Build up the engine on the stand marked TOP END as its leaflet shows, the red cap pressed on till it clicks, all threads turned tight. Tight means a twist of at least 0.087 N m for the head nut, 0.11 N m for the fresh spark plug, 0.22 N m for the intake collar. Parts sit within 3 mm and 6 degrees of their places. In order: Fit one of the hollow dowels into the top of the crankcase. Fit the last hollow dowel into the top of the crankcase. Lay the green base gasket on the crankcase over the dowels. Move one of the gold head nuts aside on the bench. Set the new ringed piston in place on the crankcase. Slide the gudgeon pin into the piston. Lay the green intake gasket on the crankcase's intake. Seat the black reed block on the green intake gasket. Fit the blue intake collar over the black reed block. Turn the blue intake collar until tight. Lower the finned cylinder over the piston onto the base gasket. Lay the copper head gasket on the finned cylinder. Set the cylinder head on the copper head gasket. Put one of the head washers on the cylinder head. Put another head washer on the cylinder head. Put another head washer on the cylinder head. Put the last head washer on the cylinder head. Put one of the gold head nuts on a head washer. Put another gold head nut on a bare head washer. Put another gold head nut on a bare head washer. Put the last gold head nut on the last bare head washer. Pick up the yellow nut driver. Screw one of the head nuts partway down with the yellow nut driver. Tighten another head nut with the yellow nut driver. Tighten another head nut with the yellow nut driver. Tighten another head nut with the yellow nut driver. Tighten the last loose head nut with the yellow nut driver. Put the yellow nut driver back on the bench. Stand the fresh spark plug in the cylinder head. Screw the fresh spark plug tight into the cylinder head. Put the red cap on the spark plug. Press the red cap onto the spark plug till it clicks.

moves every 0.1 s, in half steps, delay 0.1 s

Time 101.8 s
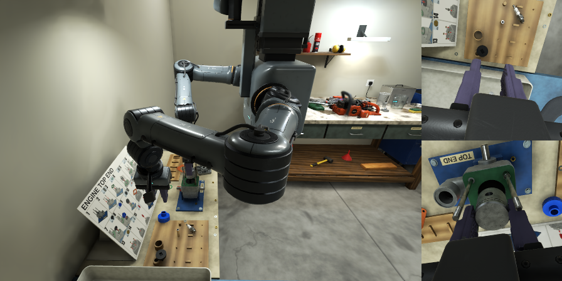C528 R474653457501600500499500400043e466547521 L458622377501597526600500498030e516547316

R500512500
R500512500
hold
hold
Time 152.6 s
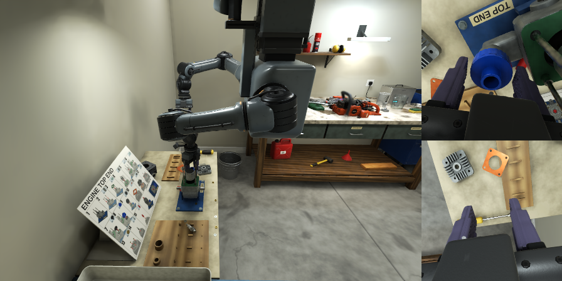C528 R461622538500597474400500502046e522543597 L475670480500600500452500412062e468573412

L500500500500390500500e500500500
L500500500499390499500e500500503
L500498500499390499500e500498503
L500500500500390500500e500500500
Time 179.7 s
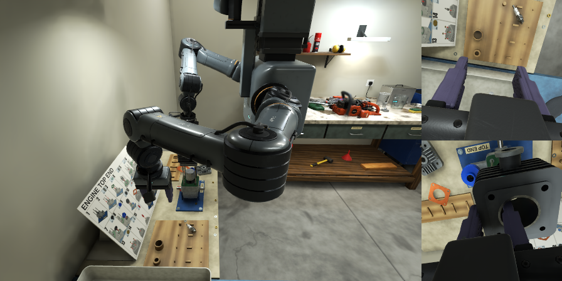C528 R475623466500600501498501400029e473523532 L458622377501597526600499498062e516546316

R500514500
R500510500
hold
hold
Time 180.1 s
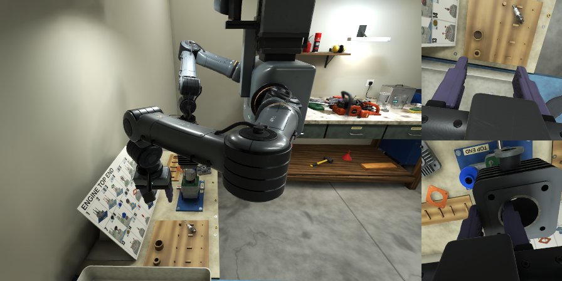C528 R475627466501600500498500400029e472525532 L458622377501597526600499498062e516546316

R499494499
hold
R499498499
R499508499
R500522500
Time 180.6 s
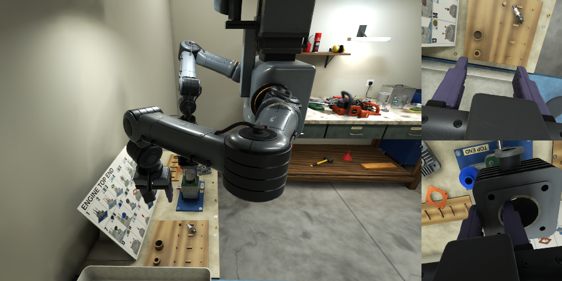C528 R474627466501600500498500400029e472526532 L458622377501597526600499498062e516546316

R500538500
R500550500e490532488
R500554500e490534488
R500554500e491532486
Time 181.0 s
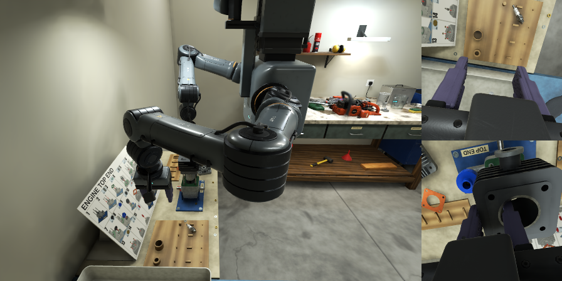C528 R474636465501600500498500400030e470531530 L458622377501597526600499498062e516546316

R499544499e494528489
R500530500e496528496
R500520500e497522500
R500518500e499514499
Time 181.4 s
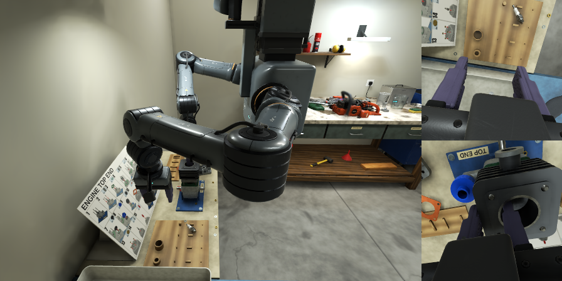C528 R475647465501600500498500400030e468538528 L458622377501597526600499498062e516546316

R500516500
R500516500
R499504499
hold
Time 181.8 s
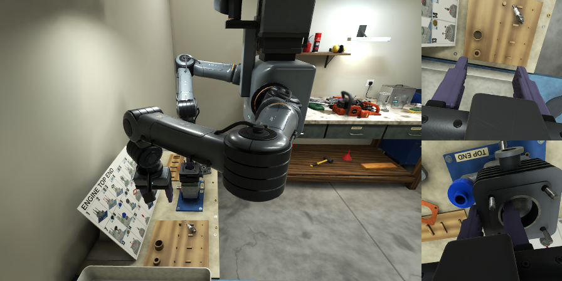C528 R475652466501600500498500400030e467541527 L458622377501597526600499498062e516546316

hold
hold
R500500500500500500510
hold
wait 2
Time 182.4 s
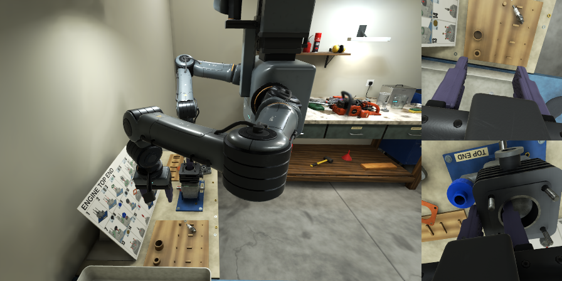C528 R475652465501600500498500400030e467542527 L458622377501597526600499498062e516546316

hold
hold
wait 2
R500486500
R499470501500502500540
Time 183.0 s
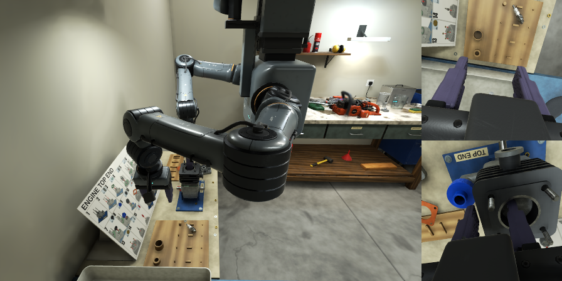C528 R475652465501600500498500400040e467542527 L458622377501597526600499498062e516546316

R496452513500514500500
R492442528501532501500
R486442550503556503500
R480452567503576503500e524470567
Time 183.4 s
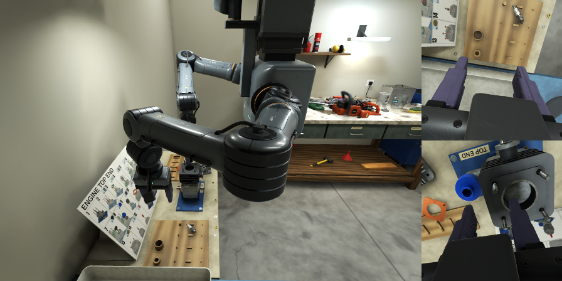C528 R474642468500600500487500401052e469536532 L458622377501597526600499498062e516546316

R476482580504588504500
R475516584504596504500
R478552578503592506500
R480576573502582507500e510552548
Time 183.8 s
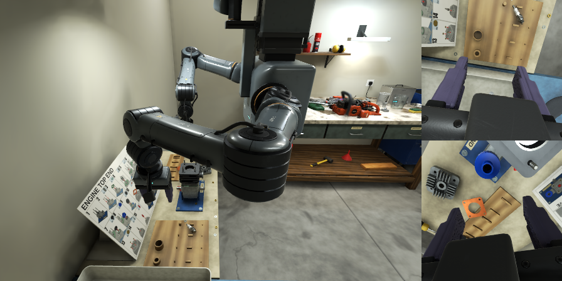C528 R469638485498600503430501429080e474534548 L458622377501597526600499498062e516546316

R483588567502576507500
R482592563502572507500
R482594563502570507500
R483592561500570508500
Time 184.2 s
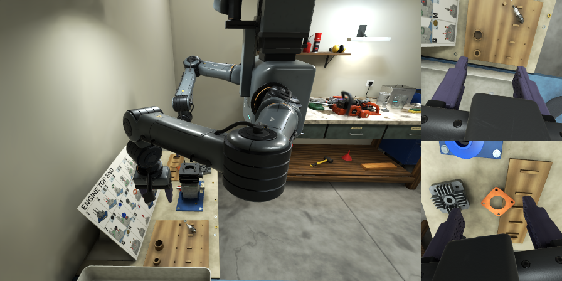C528 R464656500496600506402497481080e476548557 L458622377501597526600499498062e516546316

R483588561500570508500e518556531
R484584560500566508500e517552522
R484574551499556507500e517546519
R488560541499546507500
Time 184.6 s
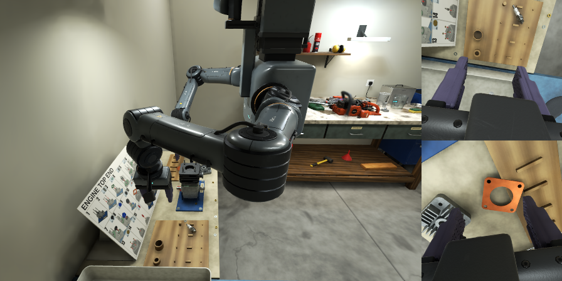C528 R460676513494599509406491533080e479561563 L458622377501597526600499498062e516546316

R492542528500532506500
R495526517499520504500e514526514
R497512509499510501500
hold
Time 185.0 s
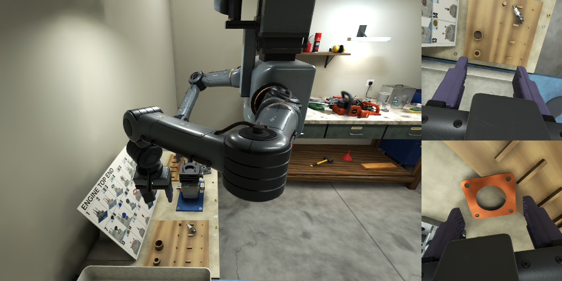C528 R458686520493599510419488557080e483568566 L458622377501597526600499498062e516546316

hold
hold
hold
hold
R499510499
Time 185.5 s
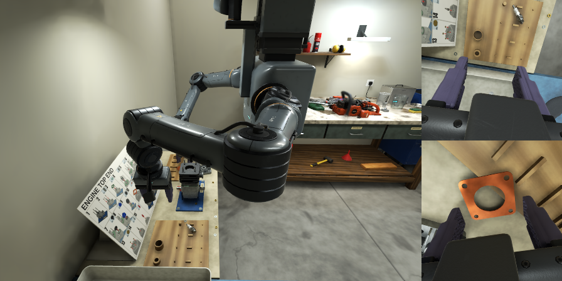C528 R458687521493599510419489558080e483569567 L458622377501597526600499498062e516546316

R499520499501498501500
R500524500
R499520499
R500518500
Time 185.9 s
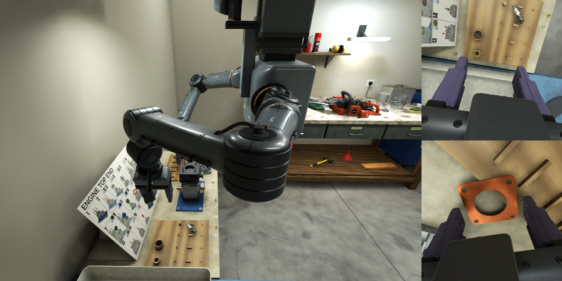C528 R458690520492599510419488557080e483571565 L458622377501597526600499498062e516546316

R500516500
R500510500
R500504500499500501500
hold
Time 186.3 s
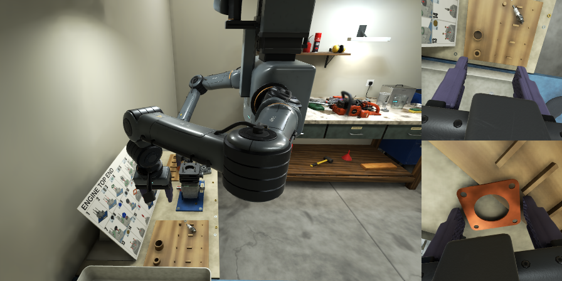C528 R458693520493599510419488557080e483573564 L458622377501597526600499498062e516546316

R500504500501500501489
hold
hold
hold
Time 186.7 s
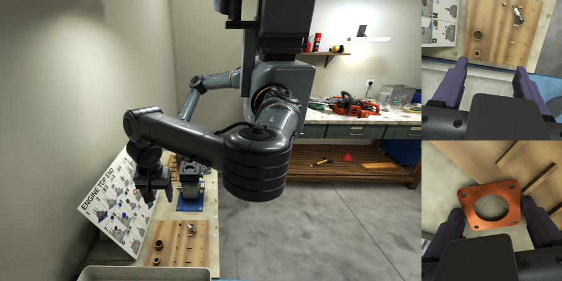C528 R458693520493599510419488557079e483573565 L458622377501597526600499498062e516546316

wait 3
R497502503501500501496
hold
hold
R496490502
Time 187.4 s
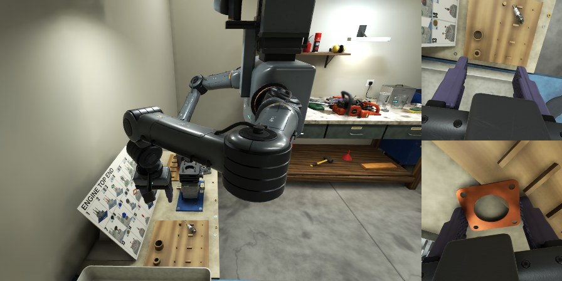C528 R459693520493599509418489557071e483573565 L458622377501597526600499498062e516546316

R499474499
R504456482500494500500
R510444463501488499500e484468488
R513432446501484496500e475462474
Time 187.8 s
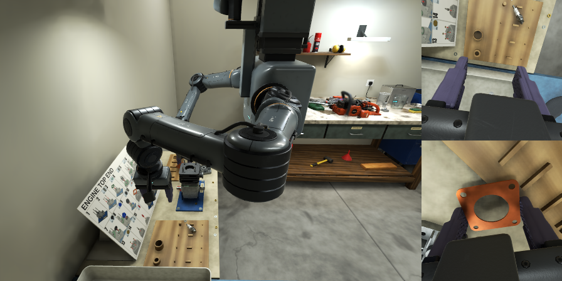C528 R459686518492599510417488554071e483570566 L458622377501597526600499498062e516546316

R514422436503482494500e471460464
R515418435503482494500e472462462
R518418435503482494500e472458457
R518418435503480494500e472452451
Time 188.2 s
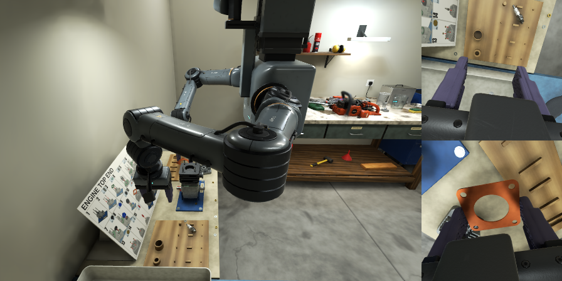C528 R462669504494599510410490543071e477562559 L458622377501597526600499498062e516546316

R517418433503480494500e475450448 Le500498500
R517418433501480493500e476432438
R517418433501480493500e480414431
R514418433501482496500e488410431
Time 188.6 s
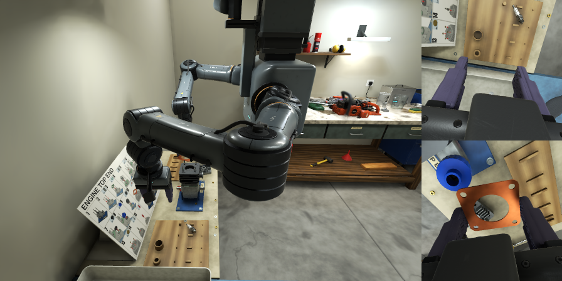C528 R466651489496599511404493528071e471549547 L458622377501597526600499498062e516546316

R518422432501480496500e498408426
R521436423501478493500e500430422
R521458415501480493500e495468421
R521490417500482494500e493496424
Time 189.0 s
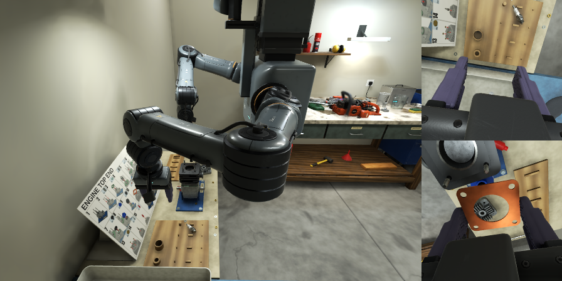C528 R471635473498599512401497513071e470531531 L458622377501597526600499498062e516546316

R518514429498484496500
R513520449500490497500
R508514469501494499500
R504506484
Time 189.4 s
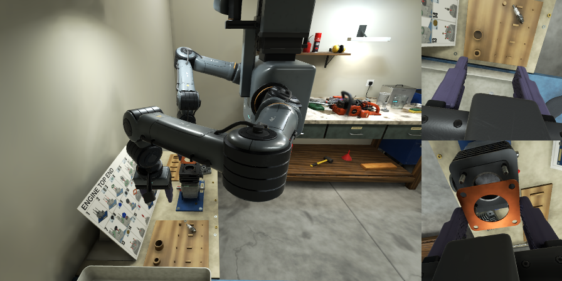C528 R474637460500599512400500503071e469532516 L458622377501597526600499498062e516546316

hold
hold
hold
R499510501497500500500
R499520501
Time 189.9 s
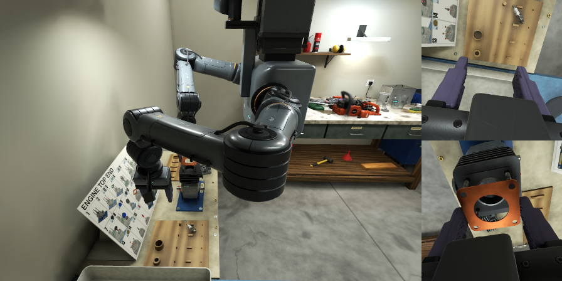C528 R474638458500599513400500502071e469533513 L458622377501597526600499498062e516546316

R501522501497498500500
R500518500
R500510500500500500500
hold
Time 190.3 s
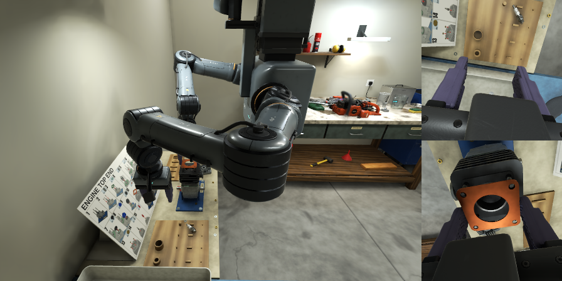C528 R474642459500599511400500501071e468536514 L458622377501597526600499498062e516546316

hold
hold
R500510500
R500520500
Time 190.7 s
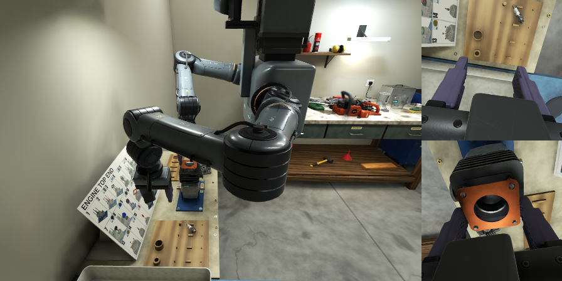C528 R474643459500599511400500501071e468536514 L458622377501597526600499498062e516546316

R500524500
R500522500
R500512500
hold
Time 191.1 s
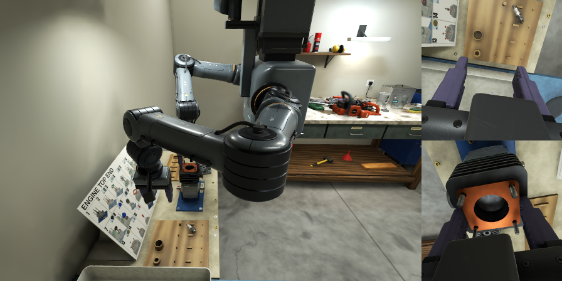C528 R474648458500599511400500501071e467540513 L458622377501597526600499498062e516546316

hold
R500500500500500500511
hold
hold
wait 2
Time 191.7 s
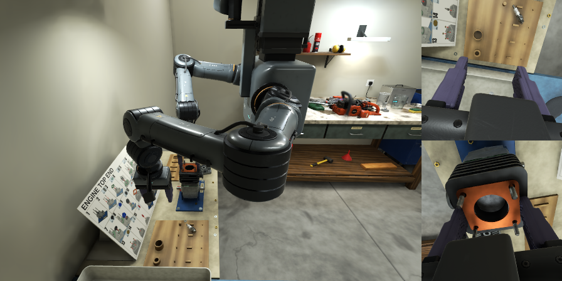C528 R474648458500599511400500501078e467540513 L458622377501597526600499498062e516546316

hold
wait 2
R499488501
R500478508500500500512
R501480531500504500500e504478531
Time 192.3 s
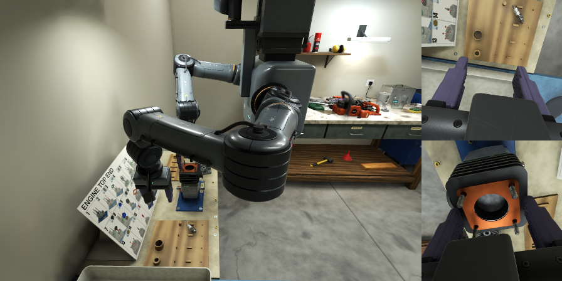C528 R474647459500599511400500501082e467539513 L458622377501597526600499498062e516546316

R501490559500506500500e504482554
R502498582500508500500e505490579
R502504596499512501500e511494593
R507512600499518501500
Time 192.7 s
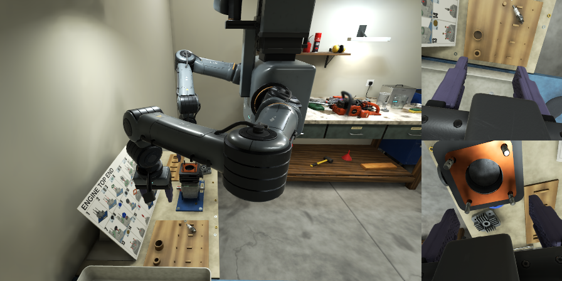C528 R474644470500599511400500505094e468536525 L458622377501597526600499498062e516546316

R508518599499524501500
R512530594497532503500
R516542590497540503500e528528590
R522556579496550504500e532552588
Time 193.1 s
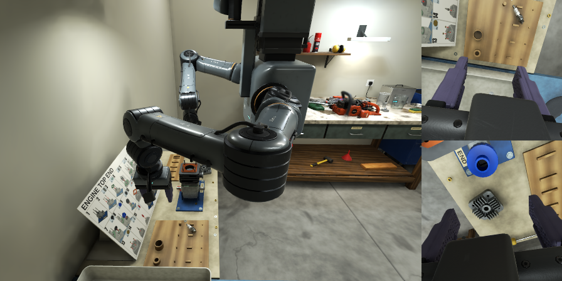C528 R476648492500600509403498524094e472538547 L458622377501597526600499498062e516546316

R524568567496560504500e537576588
R530580556496568504500e539588575
R529582545496570504500e545592565
R529582536494568503500e545578551
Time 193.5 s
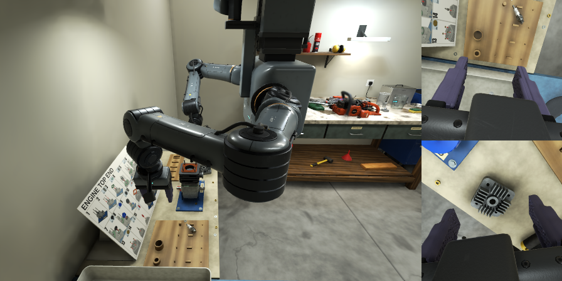C528 R481663507500600505422497563094e480553565 L458622377501597526600499498062e516546316

R529578530494564503500e546568544
R523564525494554503500e549560541
R519550521496542502500e542546532
R510534515497530500500
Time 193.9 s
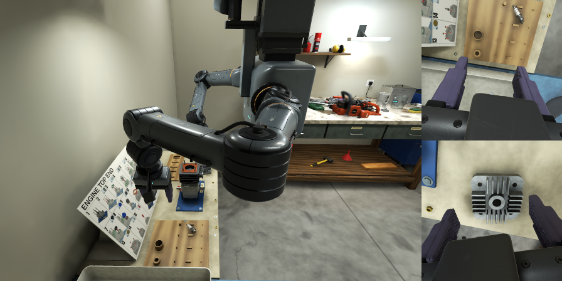C528 R487679514500600501461499592094e491569576 L458622377501597526600499498062e516546316

R506522508497518500500
R504510504499508501500
R503504503
hold
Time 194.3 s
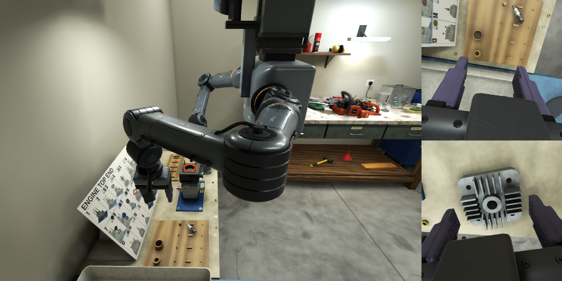C528 R489685517500600500476500597094e495573579 L458622377501597526600499498062e516546316

hold
R499512499
R499524499
R499532499
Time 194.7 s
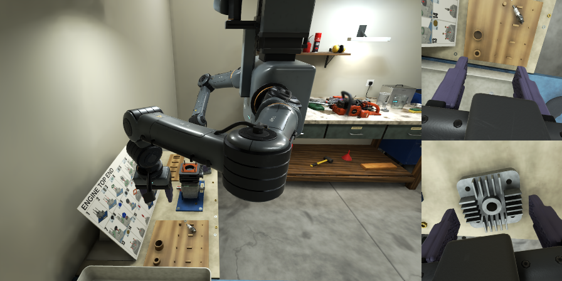C528 R489687517500600500476500597094e495574578 L458622377501597526600499498062e516546316

R500532500
R500526500
R500520500
hold
